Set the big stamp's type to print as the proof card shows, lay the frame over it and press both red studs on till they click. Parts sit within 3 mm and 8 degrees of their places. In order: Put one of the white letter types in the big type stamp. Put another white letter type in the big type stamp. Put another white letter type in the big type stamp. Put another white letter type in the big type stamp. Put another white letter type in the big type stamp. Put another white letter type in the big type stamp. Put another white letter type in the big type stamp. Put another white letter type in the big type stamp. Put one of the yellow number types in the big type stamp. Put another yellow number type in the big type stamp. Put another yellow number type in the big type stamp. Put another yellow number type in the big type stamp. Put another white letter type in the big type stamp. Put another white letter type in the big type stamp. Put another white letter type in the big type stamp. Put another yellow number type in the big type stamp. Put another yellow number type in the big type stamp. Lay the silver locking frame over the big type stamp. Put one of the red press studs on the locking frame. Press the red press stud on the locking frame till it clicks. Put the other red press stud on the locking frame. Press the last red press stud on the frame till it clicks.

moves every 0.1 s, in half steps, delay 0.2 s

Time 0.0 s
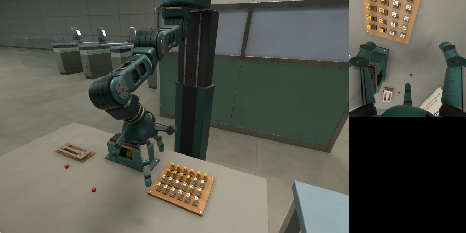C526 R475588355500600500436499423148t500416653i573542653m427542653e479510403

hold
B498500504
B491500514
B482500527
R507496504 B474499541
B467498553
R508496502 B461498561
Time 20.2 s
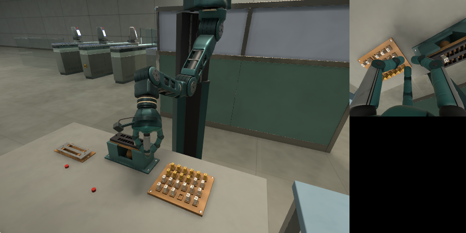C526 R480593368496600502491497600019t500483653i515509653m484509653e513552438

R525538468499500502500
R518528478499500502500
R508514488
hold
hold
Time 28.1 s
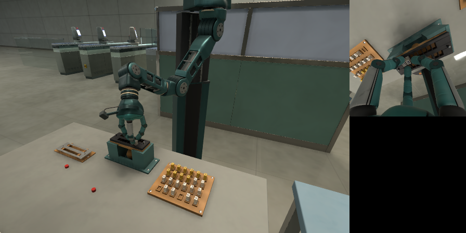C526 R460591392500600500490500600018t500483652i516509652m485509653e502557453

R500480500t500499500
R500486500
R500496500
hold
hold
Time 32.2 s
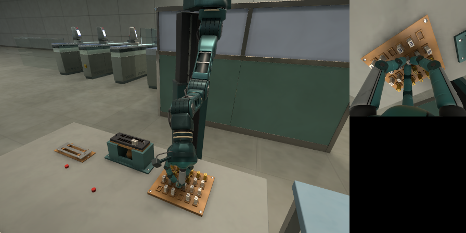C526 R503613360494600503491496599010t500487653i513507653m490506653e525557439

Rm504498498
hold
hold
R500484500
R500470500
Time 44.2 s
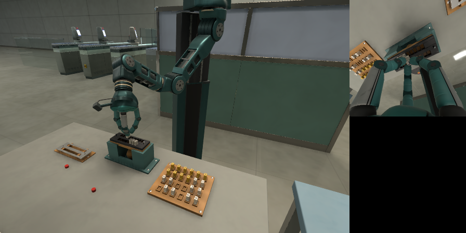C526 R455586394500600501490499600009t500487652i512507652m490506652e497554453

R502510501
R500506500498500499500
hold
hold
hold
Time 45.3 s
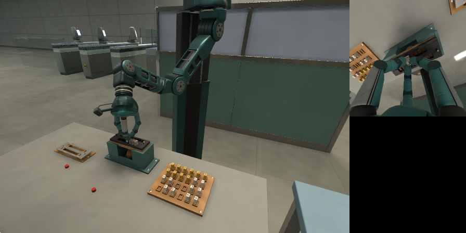C526 R455590394500600500490500600009t500487652i512507652m490506652e498555454

hold
R500504500
hold
Ri496496498m503498498
Ri496496498
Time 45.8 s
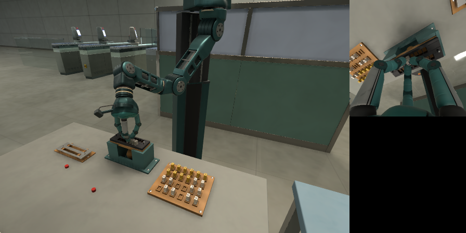C526 R455591394500600500490500600009t500487652i512507652m490506652e499556454

Ri496496498
Rt500502499i497497498m503498499
Rt500501500i499499500m501499500
Rt500499500i501500500m499500500
Rt500499500i501501500m499501500
Rt500498500i502501500m498501500
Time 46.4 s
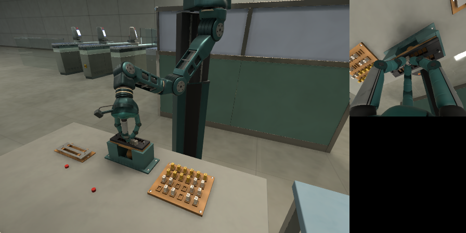C526 R455591394500600500490500600011t500486652i512507653m489506653e499556454

Rt500497500i502501500m498501500
Rt500498500m498501500
Rm498501500
Rt500499500m498501500
R500496500
R500490500
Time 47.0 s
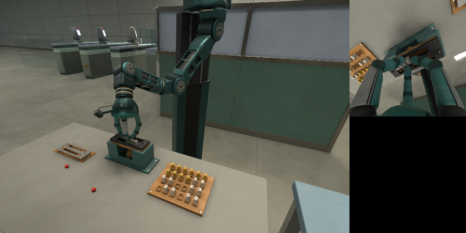C526 R455591394500600500490500600016t500483652i515508653m486508653e499556454

R500482500i501500500
R499480502
R499486502
hold
hold
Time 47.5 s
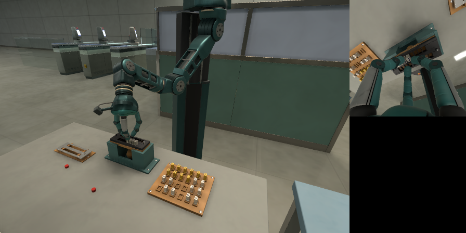C526 R455588394500600500490500600018t500483652i515509653m485509653e498555454

hold
R515500492
R531500486
R546500477501500502500
R560500471
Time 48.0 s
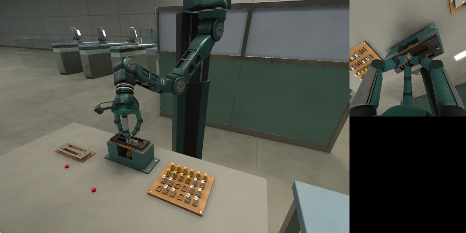C526 R458588393500600500490500600018t500483652i515509653m485509653e500556453

R576502463501500502500
R588502458
R593508455501500502500
R593512455
R593518457501500502500
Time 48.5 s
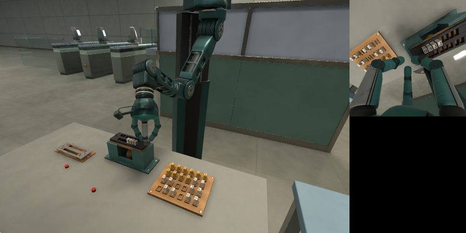C526 R479588382498600501490499600018t500483652i515509653m485509653e512560448

R591524456
R589530456
R589534456501500502500
R591534456
R588534458499500502500
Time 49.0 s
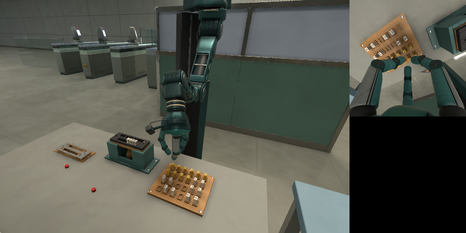C526 R504596370495600503491497600018t500483652i515509653m485509653e525562444

R576530465499500502500
R562524471
R546516477
R531512484499500502500
R517506490
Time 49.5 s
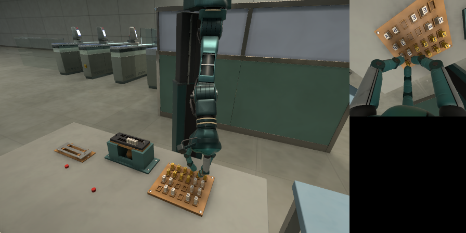C526 R523603361494600503491496599018t500483652i515509653m485509653e535561440

hold
hold
R499500502
R499502502
R499510502
R499520502
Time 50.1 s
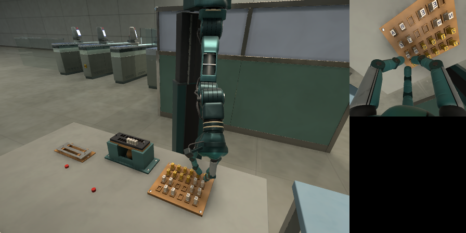C526 R525604360493600503491496599018t500483652i515509653m485509653e536560440

R500526500
R500526500
R500524500
R500520500
R500516500
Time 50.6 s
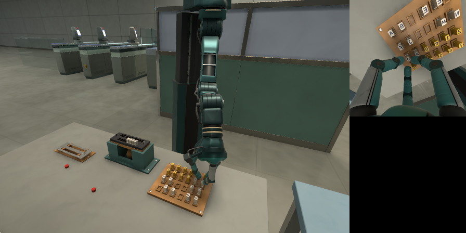C526 R525609360493600503491496599018t500483652i515509653m485509653e536561441

R500510500
R500504500
hold
Rt500502500i497498500m503498500
Rt500504500i495497500m505497500
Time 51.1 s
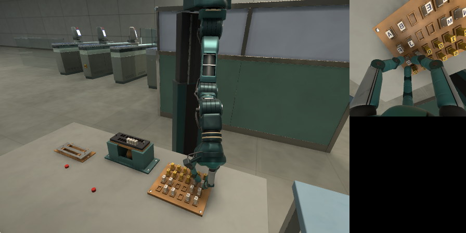C526 R525613360493600503491496599018t500483652i515509653m485509653e536562441

hold
Rt500504501i495497500m505497500
Rt500501500i498499499m502499499
Rt500503498i495497497m505497497
hold
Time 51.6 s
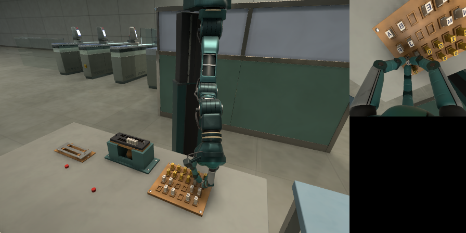C526 R525612360493600503491496599010t500486653i512507654m489506654e536562441

R500502500
hold
hold
R502486501
R499470502
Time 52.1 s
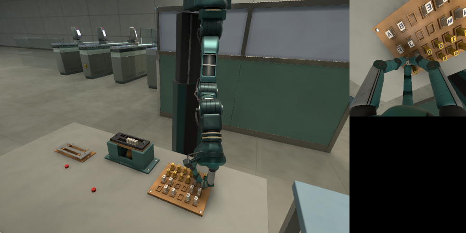C526 R525613360493600503491496599009t500486652i511506653m489506653e536562441

R486458505
R472454513501500498500
R457448521
R440444529499500498500
R424448535
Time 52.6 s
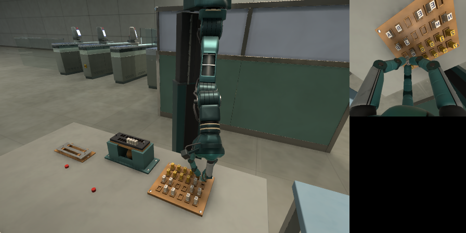C526 R522605362494600503491497599009t500486652i511506653m489506653e534561441

R414458543501500498500
R409462544501500498500
R407462545501500498500
R407464545501500498500
R407468545499500498500
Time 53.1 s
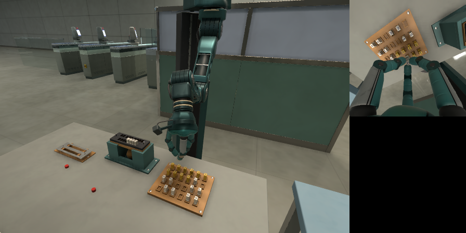C526 R499591373496600502490498600009t500486652i511506653m489506653e521561445

R407474545499500498500
R404482547501500498500
R404488547501500498500
R405494545501500498500
R416500541501500498500
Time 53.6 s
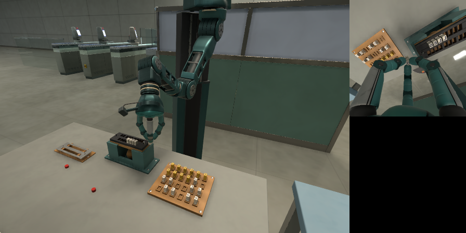C526 R473583386498600501490499600009t500486652i511506653m489506653e506557449

R430504535499500498500
R450508526
R464512517
R483516510
R495518503
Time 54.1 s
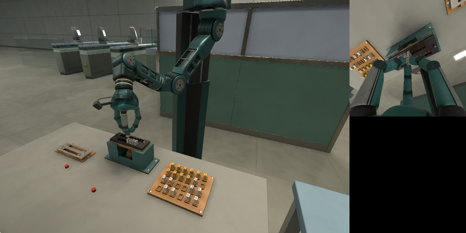C526 R454584395500600500490500600009t500486652i511506653m489506653e496553453

R500516500
R500512500
R500510500
R500508500
hold
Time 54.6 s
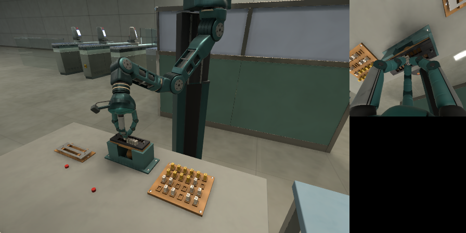C526 R452588396500600500490500600009t500486652i511506653m489506653e497554454

hold
R502500501
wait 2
R500500500
R500502500
R500504500
R502506501
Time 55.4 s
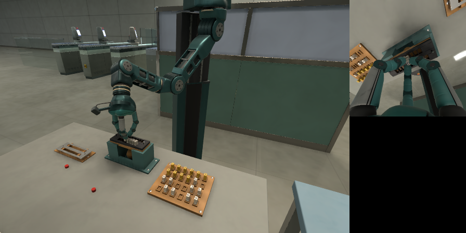C526 R452589396500600500490500600009t500486652i511506653m489506653e497555454

R502506501
R500506500i496496498m503497498
R500506500i496496498m503497498
Ri496496498m503497498
R500502500i496496498m503497498
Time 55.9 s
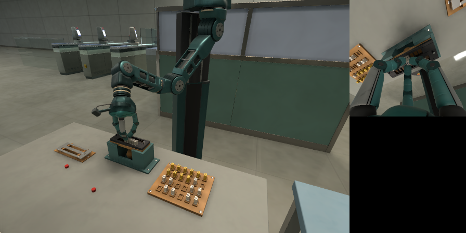C526 R452591396500600500490500600009t500486652i511506653m489506653e497555454

Ri496496498m504497498
Ri496496498m504497498
Ri496496498m504497498
Rt500502499i497497498m503498498
Rt500501500i499499500m501499500
Rt500499500i501500500m499500500
Ri501501500m499501500
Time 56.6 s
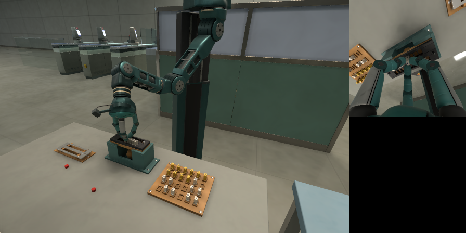C526 R452591396500600500490500600010t500486652i511506653m489506653e497555455

Rt500498500i502501500m498501500
Rt500497500i502501500m498501500
Rt500497500i502501500m498501500
Ri503502500m497502500
Ri502501499
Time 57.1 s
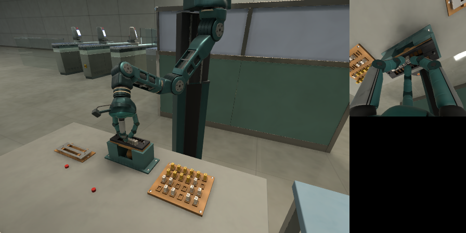C526 R452591396500600500490500600016t500483652i514508653m487508653e497555455

hold
R500498500
R500494500
R500490500
R500484500
R500480500
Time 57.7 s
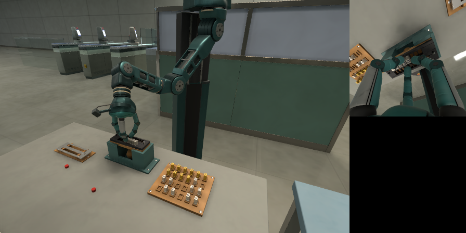C526 R452591396500600500490500600020t500482652i516509652m484509653e497555454

R500486500
hold
hold
R514500493
R528500487
